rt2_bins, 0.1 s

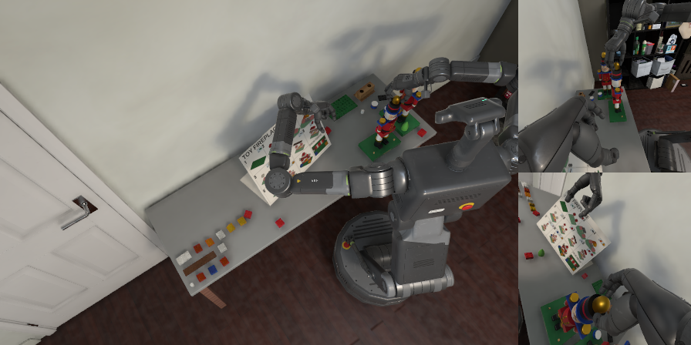R 421 -6 371, 1 0 -100, 52 85 0, 35, tips 15 22 124, 24 71 125, 6 71 125, -10 41 60, -22 40 54. L 351 297 380, -39 -33 -86, -64 77 0, 39, tips 15 -9 124, 15 -84 125, 6 -43 74, -10 -40 66, -22 -39 60. Base. Camera -483 598 1684, 46 0 -89, -15 -99 -8

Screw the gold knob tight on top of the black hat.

0 128 128 128 128 127 160 164 128 128 128 128 128 128 128 128 128 128 127 129 128 128 128 128 128 128 128 128 128 151 128 128 128 128 128 128 128 128 128 128 128 128 128 128 128 128 128 128
